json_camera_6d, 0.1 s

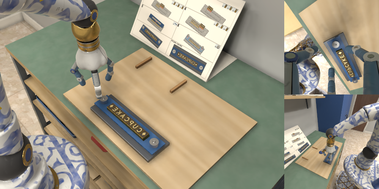R -140 -31 936, 2 69 73, 97 17 -20, 73, tips 0 -44 146, 39 22 147, -39 22 147. Base. Camera 778, -2 -69 -72
{"arm": {"position": [-0.140, -0.031, 0.936], "rotation": [0.261, -0.705, 0.660, 0.965, 0.173, -0.197], "gripper": 0.073, "thumb": [0.000, -0.044, 0.146], "index": [0.039, 0.022, 0.147], "middle": [-0.039, 0.022, 0.147]}, "base": [0.000, 0.000, 0.000]}

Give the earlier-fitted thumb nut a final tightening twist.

{"arm": {"position": [-0.155, -0.047, 0.902], "rotation": [0.311, -0.689, 0.654, 0.950, 0.212, -0.229], "gripper": 0.073, "thumb": [0.000, -0.045, 0.146], "index": [0.039, 0.023, 0.146], "middle": [-0.039, 0.022, 0.147]}, "base": [0.000, 0.000, 0.000]}
